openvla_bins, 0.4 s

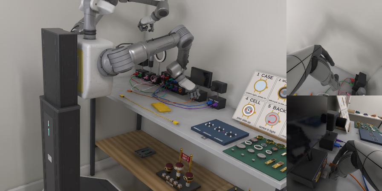R 326 17 1970, 28 79 54, 62 28 -73, 0, tips 18 41 122, 19 61 124, 7 49 68, -11 46 60. L 20 -443 2127, 1 59 81, 99 9 -8, 16, tips 16 -28 123, 18 -74 124, 7 -47 80, -11 -43 71. Base. Camera 655, 6 -95 -32

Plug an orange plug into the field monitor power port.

125 128 126 128 128 128 0 126 114 139 124 141 141 128 128 127 128 129 126 128 128 128 128 128 128 39 128 128 128 128 128 128 128 128 128 128 128 128 128 128 128
